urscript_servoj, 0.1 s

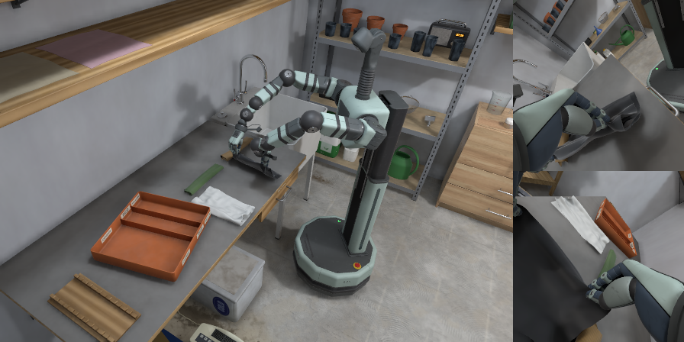R joints 103 18 51 68 22 -16 -71, 638 -72 949, 0 0 -100, 68 74 0, 0, tips 14 32 104, 18 43 106, 4 41 105, -11 38 103. L joints 113 6 21 76 -20 -52 -95, 498 42 947, -2 0 -100, 44 90 0, 0, tips 8 -36 104, 17 -38 104, 1 -44 106, -10 -38 101. Torso joints 782. Base. Camera 740 1450 2039, -11 -78 -62, -99 11 3
servoj([1.8050, 0.3123, 0.8841, 1.1864, 0.3871, -0.2854, -1.2455]) # right
rq_move(255) # right
set_thumb([0.014, 0.032, 0.104]) # right
set_index([0.018, 0.043, 0.106]) # right
set_middle([0.004, 0.041, 0.105]) # right
set_ring([-0.011, 0.038, 0.103]) # right
servoj([1.9795, 0.1096, 0.3749, 1.3267, -0.3509, -0.9089, -1.6650]) # left
rq_move(255) # left
set_thumb([0.008, -0.036, 0.104]) # left
set_index([0.017, -0.038, 0.104]) # left
set_middle([0.001, -0.044, 0.106]) # left
set_ring([-0.010, -0.038, 0.101]) # left
set_torso([0.782])
set_base([0.000, 0.000, 0.0000])

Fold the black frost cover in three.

servoj([1.8255, 0.3188, 0.8852, 1.2023, 0.3962, -0.2893, -1.2393]) # right
rq_move(254) # right
set_thumb([0.018, 0.067, 0.083]) # right
set_index([0.015, 0.018, 0.092]) # right
set_middle([0.005, 0.031, 0.099]) # right
servoj([1.9978, 0.1132, 0.3779, 1.3369, -0.3514, -0.9150, -1.6573]) # left
set_thumb([0.018, -0.070, 0.082]) # left
set_index([0.015, -0.020, 0.093]) # left
set_middle([0.004, -0.033, 0.099]) # left
set_ring([-0.009, -0.035, 0.100]) # left
set_base([0.000, 0.000, -0.0005])
